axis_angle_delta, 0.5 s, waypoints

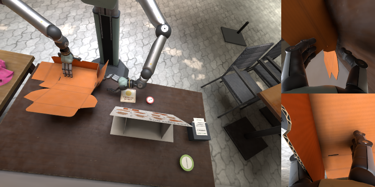R 457 -136 12, 6 0 -100, 100 2 6, 126, tips 0 -76 145, 23 74 147, 0 74 147, -23 74 147. L 582 172 83, 3 -95 -31, 52 28 -81, 64, tips 0 42 145, 23 -40 147, 0 -40 146, -23 -43 146. Base. Camera 1052 326 883, -48 9 -87, -12 98 16

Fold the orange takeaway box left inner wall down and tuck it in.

right position: -0.2 -0.1 -1.2; rotation: -0.09 0.99 0.10 3.8; gripper: 11.8; thumb: 0.0 0.0 0.0; index: 0.0 -0.5 0.1; middle: 0.0 -0.5 0.2; ring: 0.0 -0.5 0.2
left position: 1.3 -2.4 0.2; rotation: -0.83 -0.54 -0.11 7.5; gripper: 7.8; thumb: 0.0 0.6 0.0; index: 0.0 -0.6 0.0; middle: 0.0 -0.6 0.0; ring: 0.0 -0.7 0.0
